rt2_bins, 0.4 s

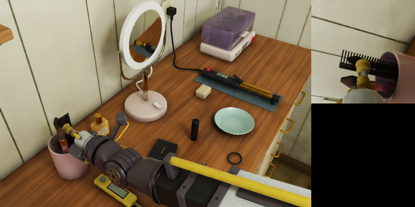R 564 524 141, 73 68 0, 34 -37 -87, 0. Camera 24 391 653, 75 -12 -65, -16 -99 0

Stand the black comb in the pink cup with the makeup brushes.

0 128 128 124 128 127 131 255
